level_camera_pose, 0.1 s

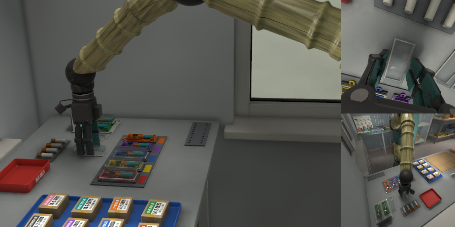R -274 627 1426, 0 100 0, 16 0 99, 49. Base. Camera 655, -1 35 94, 100 4 0
R432657607500600500516500599049 B500500500

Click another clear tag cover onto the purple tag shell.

R432657607500600500516500599029
